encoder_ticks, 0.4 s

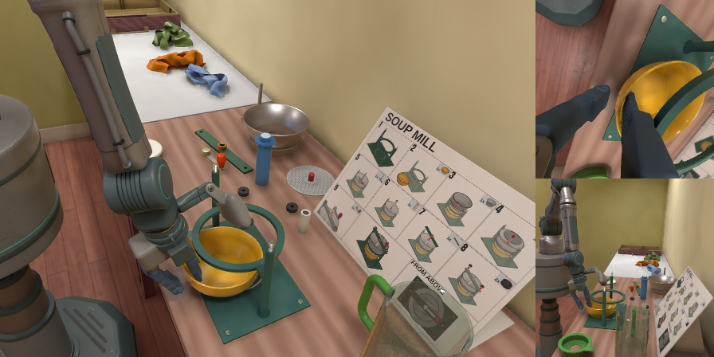R joints 79 49 115 62 16 -32, 187 -491 827, 27 -9 -96, 91 -29 28, 24. Torso joints 256. Camera -125 -855 1413, 66 45 -60, 61 -79 8
2950,2610,3353,2758,2235,1686,24,256

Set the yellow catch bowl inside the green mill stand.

3030,2570,3400,2910,2330,1638,24,256
